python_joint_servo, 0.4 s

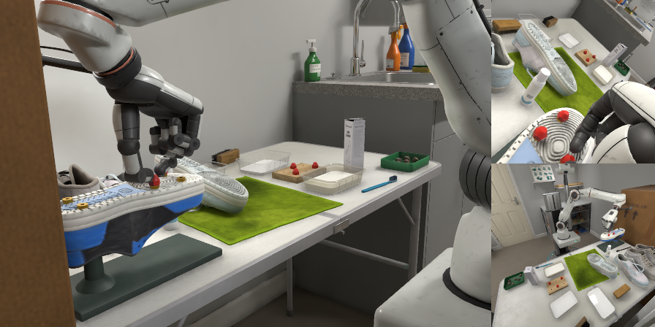R joints -50 25 79 -75 125 83, 496 321 862, 0 -4 -100, 25 -97 4, 5, tips 24 47 155, 26 83 157, 9 64 89, -14 61 79, -32 59 72. Torso joints 282. Base. Camera -112 767 1072, 66 -71 -24, -74 -67 -3
arm.servo_j([-0.874, 0.431, 1.377, -1.311, 2.179, 1.441])
arm.gripper.move(0.005)
arm.move_thumb(0.024, 0.047, 0.155)
arm.move_index(0.026, 0.083, 0.157)
arm.move_middle(0.009, 0.064, 0.089)
arm.move_ring(-0.014, 0.061, 0.079)
arm.move_little(-0.032, 0.059, 0.072)
torso.move(0.282)
base.move(0.000, 0.000, 0.000)

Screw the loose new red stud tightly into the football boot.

arm.servo_j([-0.890, 0.132, 1.772, -1.149, 1.474, 1.268])
arm.gripper.move(0.010)
arm.move_thumb(0.024, 0.045, 0.155)
arm.move_index(0.025, 0.088, 0.157)
arm.move_middle(0.008, 0.063, 0.101)
arm.move_ring(-0.014, 0.058, 0.089)
arm.move_little(-0.030, 0.056, 0.081)
